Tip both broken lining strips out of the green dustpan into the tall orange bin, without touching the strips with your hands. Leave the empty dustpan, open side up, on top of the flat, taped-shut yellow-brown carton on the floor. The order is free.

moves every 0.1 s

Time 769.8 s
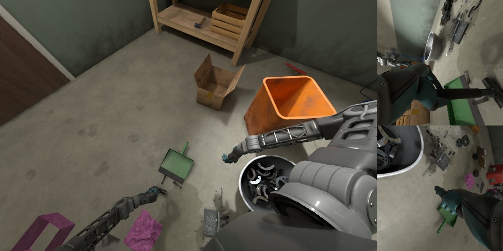C563 R572703308482580558463549421000t565596580i523580604m505584611r487579606e639579296 L451731248509579560401504511012t515474624i516439627m507455563r489457555e410612187 E462563

L502497509
L504496513
L505496516
L506497518
L506497519
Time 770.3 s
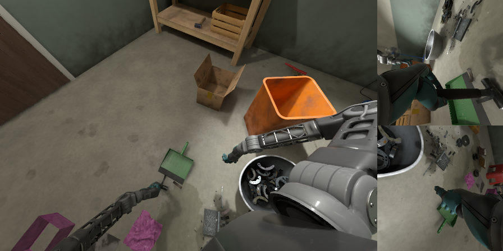C563 R572703308482579558463549421000t565596580i523580604m505584611r487579606e639579296 L454730256509579560401504511012t515474624i516439627m507455563r489457555e412613191 E462563

L506497519
L506497519
L506498518
L506497519
L506497518
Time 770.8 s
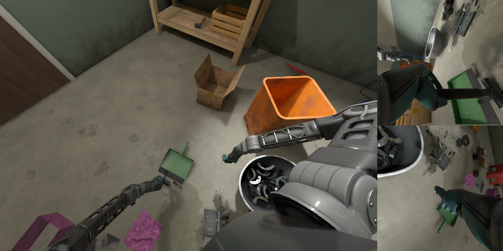C563 R572703308482579558463549421000t565596580i523580604m505584611r487579606e639579296 L457730265509579560401504511012t515474624i516439627m507455563r489457555e415614198 E462563

L507497519
L506498519
L507497519
L506496518t503462484i510549469
L506495518
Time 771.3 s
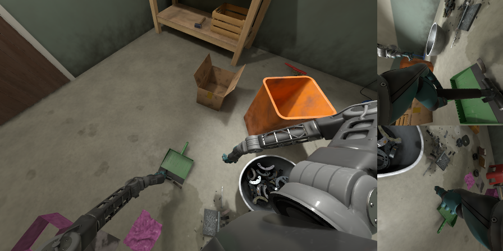C563 R572703308482579558463549421000t565596580i523580604m505584611r487579606e639579296 L461730274509579560401504511012t516474624i516439627m507455563r489457555e420615204 E462563

L506496518
L506496519
L506496518
L506495518
L506496515
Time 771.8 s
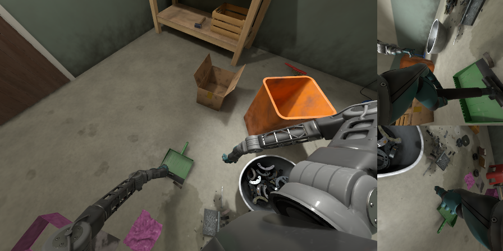C563 R572703308482579558463549421000t565596580i523580604m505584611r487579606e639579296 L464729283509579560401504511012t516474624i516439627m507455563r489457555e424616211 E462563

L504496513
L503497509
L501498506
hold
hold
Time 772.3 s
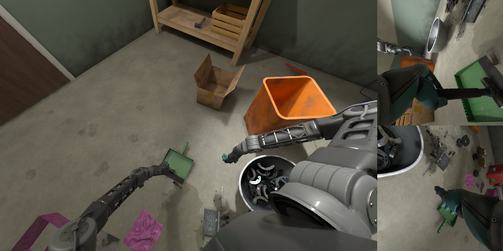C563 R572703308482580558463549421000t565596580i523580604m505584611r487579606e639579296 L465729287509579560401503511012t516474624i516439627m507455563r489457555e427616214 E462563

hold
hold
hold
hold
L498498501
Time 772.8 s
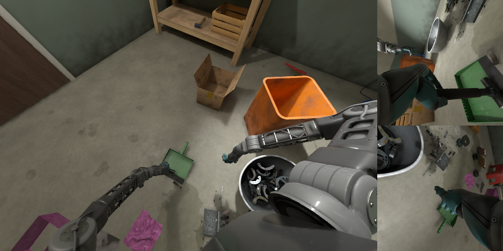C563 R572703308482580558463549421000t565596580i523580604m505584611r487579606e639579296 L465729287509579560401503511012t516474624i516439627m507455563r489457555e427616214 E462563

hold
hold
hold
hold
hold
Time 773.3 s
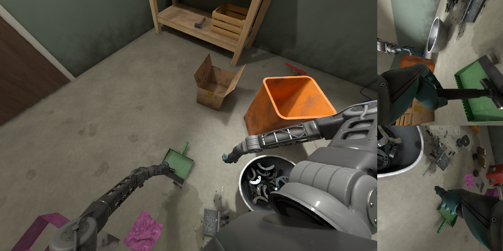C563 R572703308482579558463549421000t565596580i523580604m505584611r487579606e639579296 L465729287509579560401503511012t516474624i516439627m507455563r489457555e427616214 E462563

L500497497
L501497495500500501500
L501497494501500502500
L501498494501500503500
L500498495
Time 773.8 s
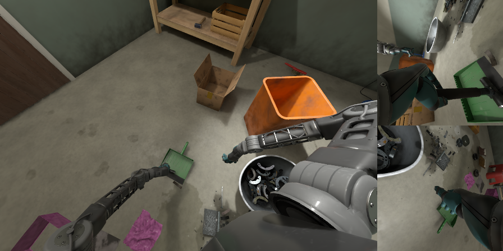C563 R572703308482580558463549421000t565596580i523580604m505584611r487579606e639579296 L466729285507579561401501511012t516474624i516439627m507455563r489457555e425616212 E462563

L500499498
hold
L500500500
hold
L500500500t501462484
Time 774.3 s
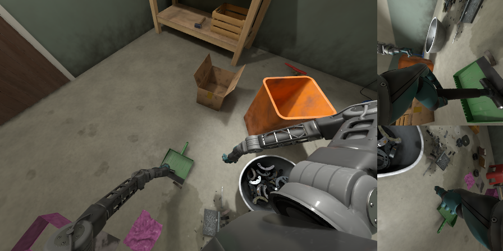C563 R572703308482579558463549421000t565596580i523580604m505584611r487579606e639579296 L466729284507579561401501511012t516474624i516439627m507455563r489457555e425616211 E462563

L499497500
L499497500
hold
hold
hold
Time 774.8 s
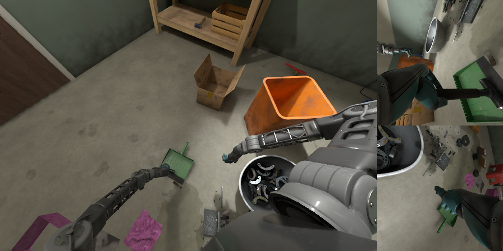C563 R572703308482579558463549421000t565596580i523580604m505584611r487579606e639579296 L466729284507579561401501511012t516474624i516439627m507455563r489457555e425616211 E462563

hold
hold
hold
hold
L500498502
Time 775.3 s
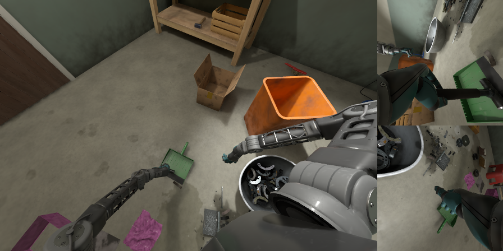C563 R572703308482579558463549421000t565596580i523580604m505584611r487579606e639579296 L466729284507579561401501511012t516474624i516439627m507455563r489457555e425616211 E462563

L501499504
L503499507
L505498509
L506498511
L505498512
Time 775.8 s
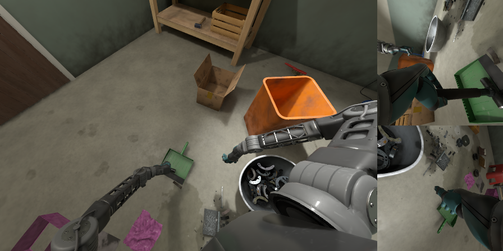C563 R572703308482579558463549421000t565596580i523580604m505584611r487579606e639579296 L468729288507579561401501511012t516474624i516439627m507455563r489457555e428617214 E462563

L505497513
L505498514
L506498514
L506498514
L506498514
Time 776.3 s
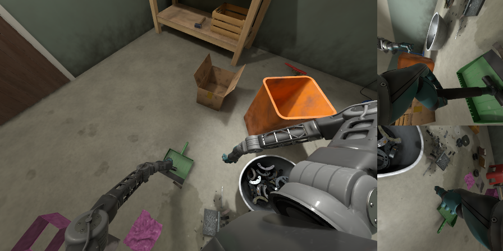C563 R572703308482580558463549421000t565596580i523580604m505584611r487579606e639579296 L471729295507579561401501511012t516474624i516439627m507455563r489457555e433618218 E462563

L506499513
L505499512
L504500510
L503499507
L502498504
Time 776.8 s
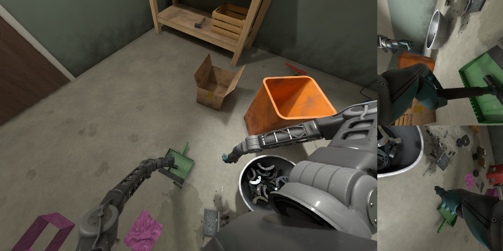C563 R572703308482579558463549421000t565596580i523580604m505584611r487579606e639579296 L473730300507579561401501511012t515474624i516439627m507455563r489457555e439620222 E462563

L500498502
hold
hold
hold
L500495501
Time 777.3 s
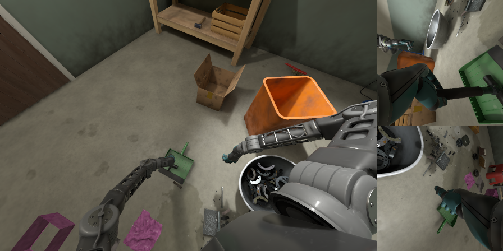C563 R572703308482579558463549421000t565596580i523580604m505584611r487579606e639579296 L473730300507579561401500511012t515474624i516439627m507455563r489457555e440620222 E462563

L500491501
L499485501
L499481500500499500500
L500479494500497500500
L502480485500494500500
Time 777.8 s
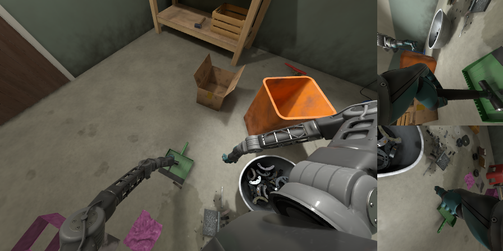C563 R572703308482579558463549421000t565596580i523580604m505584611r487579606e639579296 L474723299505579561400501508012t516474624i516439627m507455563r489457555e432614221 E462563

L505483474500490500500
L509487465500487500500
L512491458500484500500
L513493456500483500500
L513494456500482500500
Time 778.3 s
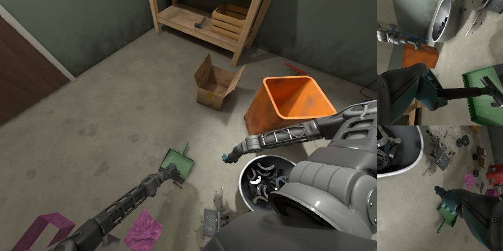C563 R572703308482580558463549421000t565596580i523580604m505584611r487579606e639579296 L478718280489579561402500482012t516474624i516439627m507455563r489457555e419617200 E462563

L512495457500483500500
L511498458500483500500
L511500459500484500500
L511501459500484500500
L511501461501485501500
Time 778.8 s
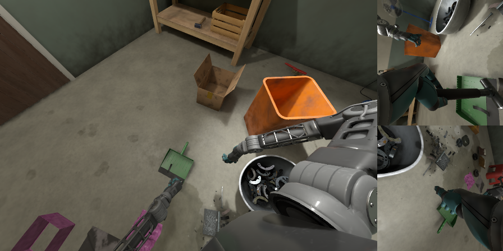C563 R572703308482580558463549421000t565596580i523580604m505584611r487579606e639579296 L483719259473579554411500455012t516474624i516439627m507455563r489457555e427632165 E462563

L510502461501485501500
L510503463501485500500
L509505468500487500500
L507507475500489500500
L504510485500493501500e528504481
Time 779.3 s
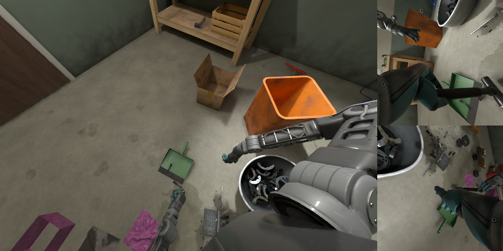C563 R572703308482580558463549421000t565596580i523580604m505584611r487579606e639579296 L487722243461579548423501437012t516474624i516439627m507455563r489457555e447636140 E462563

L502512492500496501500e521504491
L500512499e514505499
L500511501500499500500e510505502
L499508502e506504504
L500505501e503502503
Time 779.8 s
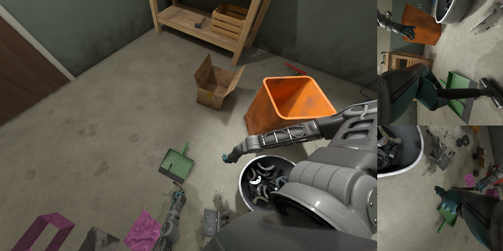C563 R572703308482579558463549421000t565596580i523580604m505584611r487579606e639579296 L487729242460579547424500435012t516474624i516439627m507455563r489457555e455639138 E462563

Le501501502
hold
hold
hold
hold
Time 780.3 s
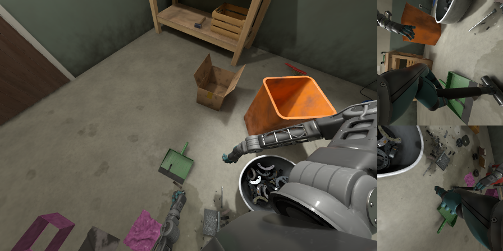C563 R572703308482579558463549421000t565596580i523580604m505584611r487579606e639579296 L487729242460579547424500435012t516474624i516439627m507455563r489457555e456639138 E462563

L498498500t500462484i510549468
L497499499500501499500
L497500499
L499500499
hold
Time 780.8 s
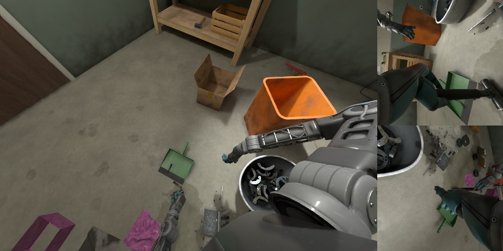C563 R572703308482579558463549421000t565596580i523580604m505584611r487579606e639579296 L486730242461579547424501435012t515475624i516440627m507455563r489457555e455639138 E462563

L502499499
L501499500
L500499500
L499499500
hold
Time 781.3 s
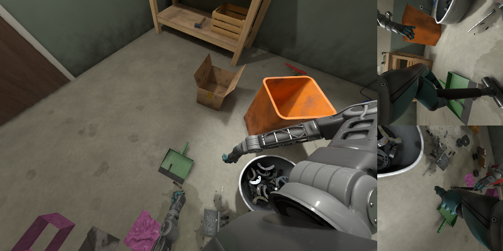C563 R572703308482579558463549421000t565596580i523580604m505584611r487579606e639579296 L486731242461579547424501435012t515475624i516440627m507455563r489457555e456639138 E462563

L500500500
hold
L500498500
L501497499
hold
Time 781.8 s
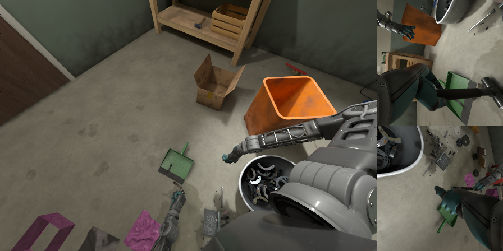C563 R572703308482579558463549421000t565596580i523580604m505584611r487579606e639579296 L487731242461579547424501435012t515475624i516440627m507455563r489457555e456639138 E462563

Lt503461484i510548469
hold
hold
hold
L502498501500499500500
L502497503
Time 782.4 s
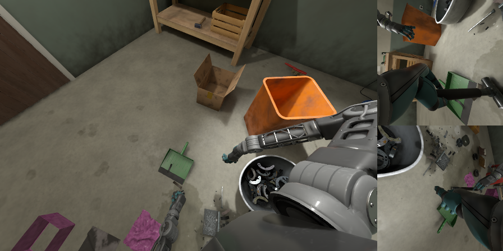C563 R572703308482579558463549421000t565596580i523580604m505584611r487579606e639579296 L487731242461579547424501435012t515475624i516440627m507455563r489457555e456639138 E462563

L502497506500499500500
L500497510500499500500
L498497513
L496497514
L493497515
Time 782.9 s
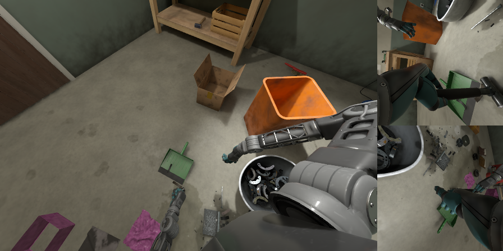C563 R572703308482579558463549421000t565596580i523580604m505584611r487579606e639579296 L486730247460579547425501434012t516475624i516440627m507455563r489457555e455640142 E462563

L492497515
L492498515
L493498515
L494497516
L493496516
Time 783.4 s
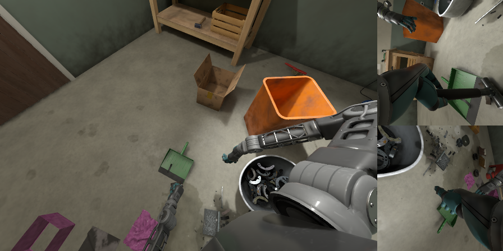C563 R572703308482579558463549421000t565596580i523580604m505584611r487579606e639579296 L483730254460579547425501434012t516475624i516440627m507455563r489457555e451642149 E462563

L492497515
L492497515500501500500
L494497515500502500500
L495496516500504500500
L496496515500507500500
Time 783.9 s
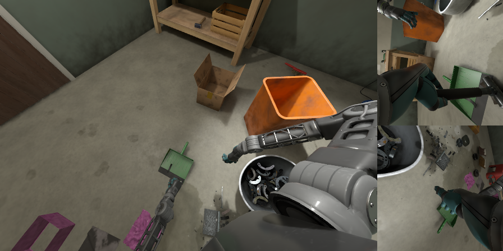C563 R572703308482580558463549421000t565596580i523580604m505584611r487579606e639579296 L479730262462579548423502436012t515475624i516440627m507455563r489457555e446642157 E462563

L497496515500509500500
L498497514500511499500
L500497514499512500500
L501497514499512500500
L503497514500512500500
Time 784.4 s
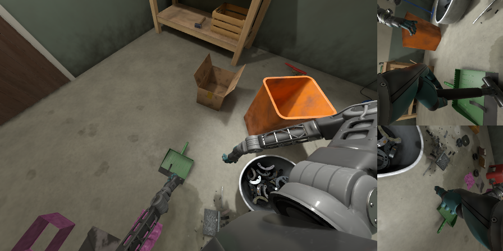C563 R572703308482579558463549421000t565596580i523580604m505584611r487579606e639579296 L479729269471579554413501451012t515475624i516440627m507455563r489457555e435637170 E462563

L504497514500512500500
L505497515500512500500
L506497516499512499500
L506498516499511499500
L506498516500509500500
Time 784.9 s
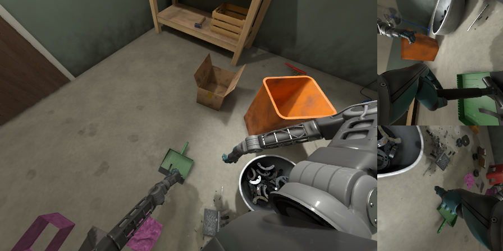C563 R572703308482579558463549421000t565596580i523580604m505584611r487579606e639579296 L482729276483579559405502470012t515475624i516440627m507455563r489457555e428631187 E462563

L505498515500508500500
L505498514500507500500
L505498515500506500500
L506498515500504500500
L506498514499503500500
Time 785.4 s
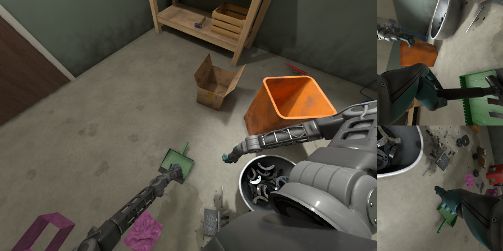C563 R572703308482579558463549421000t565596580i523580604m505584611r487579606e639579296 L484730284490579561402502481012t515475624i516440627m507455563r489457555e430628198 E462563

L505497512500503500500
L503498508500502500500
L501499505t505461484
hold
hold
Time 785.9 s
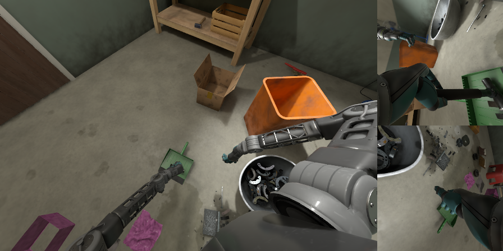C563 R572703308482579558463549421000t565596580i523580604m505584611r487579606e639579296 L486729288491579561401502483012t515475624i516440627m507455563r489457555e431627203 E462563

hold
L500495499
L500491500
L500484500
L500478500
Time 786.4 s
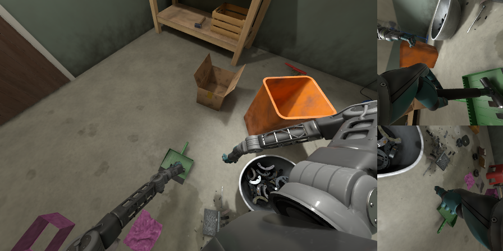C563 R572703308482580558463549421000t565596580i523580604m505584611r487579606e639579296 L486727287491579561401502483012t517475625i516440627m507455563r489457555e429626203 E462563

L499475494500498500500
L498475486500495500500
L497478473500491500500
L496483464500487500500t501460483i510547470
L496487456499485500500
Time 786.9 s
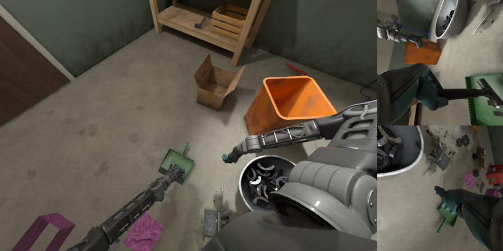C563 R572703308482579558463549421000t565596580i523580604m505584611r487579606e639579296 L485717278484579559404502472012t517475625i516440627m507455563r489457555e421624190 E462563

L496489454500484500500e502514436
L496489453500483500500e507513434
L497490453500483500500e513510435
L500492452500485500500e516507439
L502494451501487500500e519502443
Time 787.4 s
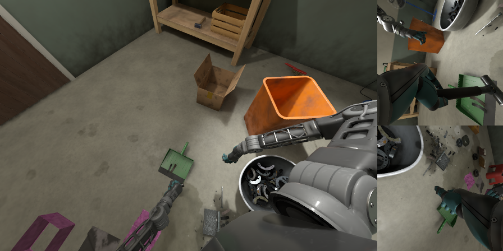C563 R572703308482580558463549421000t565596580i523580604m505584611r487579606e639579296 L483713254469580552415502447012t517475625i516440627m507455563r489457555e425629158 E462563

L506497450501488500500e520500447
L508499449501489500500e521496451
L510500448500490500500e520494456
L511500447500491500500e518491460
L511500448500491500500e516489465
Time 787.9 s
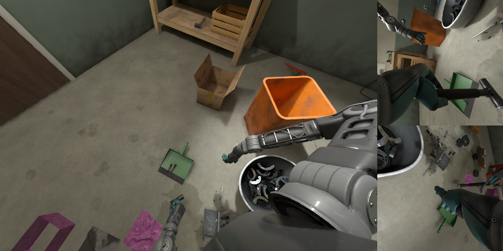C563 R572703308482580558463549421000t565596580i523580604m505584611r487579606e639579297 L487713229460579546427503432012t516475625i516440627m507455563r489457555e435627134 E462563

L511500448501491500500e514488469
L510500449501490500500e512488474
L510501448500490500500
L510500448500491500500
L510500448500491501500
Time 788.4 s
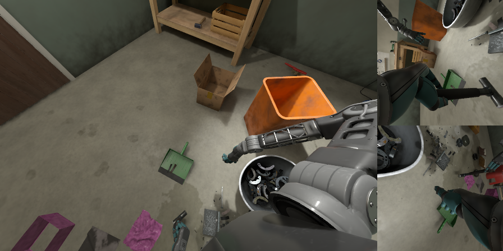C563 R572703308482579558463549421000t565596580i523580604m505584611r487579606e639579296 L492714203453579539439504421012t517475625i516440627m507455563r489457555e441621121 E462563

L510500447500490501500
L511500447500490500500
L511500447500491499500t501461483
L511500448501491500500
L510500448500490500500
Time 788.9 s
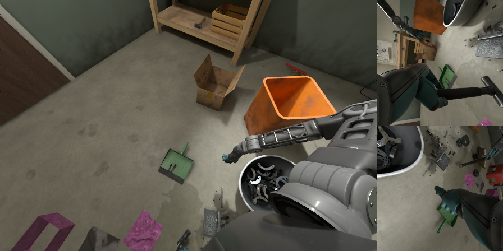C563 R572703308482579558463549421000t565596580i523580604m505584611r487579606e639579297 L497715176448579532453505412012t516475624i516440627m507455563r489457555e447617114 E462563

L510500449500490500500
L512502452500492500500
L514504457500493500500
L516506466500495500500
L519509473500496500500
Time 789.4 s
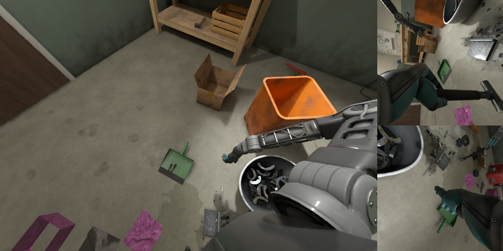C563 R572703308482579558463549421000t565596580i523580604m505584611r487579606e639579296 L503717154444579525465505406012t514475624i516440627m507455563r489457555e456617110 E462563

L522512479
L523513483
L520513488
L514513491499500500500
L509513493
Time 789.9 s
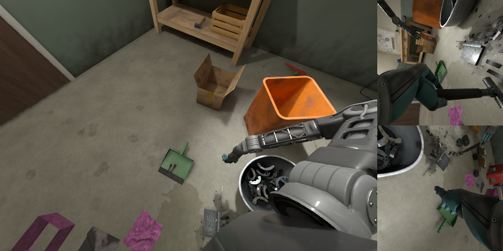C563 R572703308482579558463549421000t565596580i523580604m505584611r487579606e639579296 L513724146443579525467506406012t515475624i516440627m507455563r489457555e467622112 E462563

L504512495
L502511498
L501509499
L501506500
L500503499
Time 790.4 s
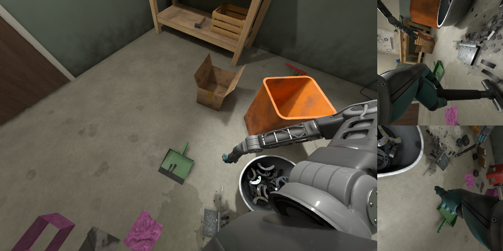C563 R572703308482579558463549421000t565596580i523580604m505584611r487579606e639579296 L514730146443579525467506406012t514475624i516440627m507455563r489457555e472626114 E462563

L497502501498500499500t505461484
L492502504497500498500
L483504510496500498500
L475507515494500497500
L468510519493500496500
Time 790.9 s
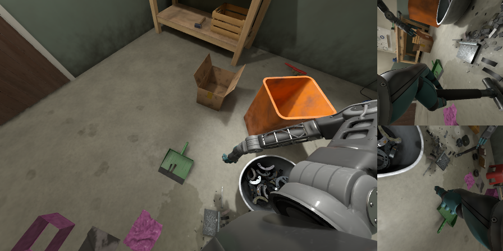C563 R572703308482579558463549421000t565596580i523580604m505584611r487579606e639579296 L510731149445581521467502406012t513474624i515439627m507455563r489457555e466624114 E462563

L465513520492500496500
L464516520492501496500
L466519519492501496500
L468522517492501496500t508462484
L470525515492501496500e482505514
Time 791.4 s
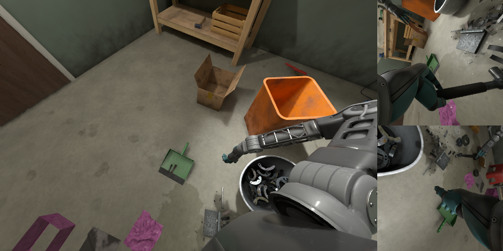C563 R572703308482579558463549421000t565596580i523580604m505584611r487579606e639579296 L493738160451586511467493406012t512474624i515439627m507455563r489457555e454623116 E462563

L472527513492502495500
L475529512493503495500
L478532510493503495500
L481534509493502495500
L485535508493503495500
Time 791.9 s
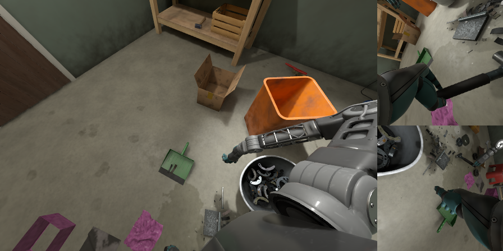C563 R571703308482579558463549421000t565596580i523580604m505584611r487579606e640579296 L478752168458591503463486408012t513474624i515439627m507455563r489457555e448627123 E462563

L488536508493503495500t509461483i511548470
L490536506494503495500
L493535504494503496500
L497532501495503496500
L501529500496502496500
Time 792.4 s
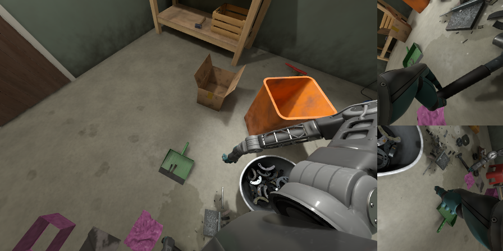C563 R572703308482579558463549421000t565596580i523580604m505584611r487579606e640579296 L472769172464593497457480412012t513474624i515439627m507455563r489457555e450635135 E462563

L502526499497502496500
L502524499497502497500
L502521499497501498500
L502518499497501498500
L503513498
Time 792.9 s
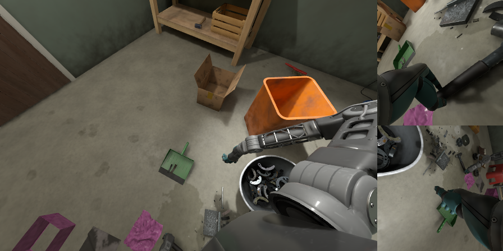C563 R572703308482579558463549421000t565596580i523580604m505584611r487579606e639579296 L471781173469595493453479414012t513474624i515439627m507455563r489457555e454642147 E462563

L503508498499501499500
L504504497
Lt510461483i511547471
hold
hold
hold
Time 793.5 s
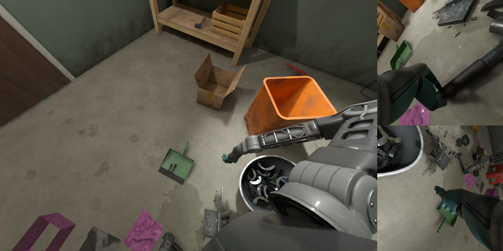C563 R572703308482579558463549421000t565596580i523580604m505584611r487579606e639579296 L471783172470595493452478415012t514474624i515439627m507455563r489457555e456643150 E462563

L503498499
hold
hold
L502500498
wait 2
L502502499t505479494i505527490
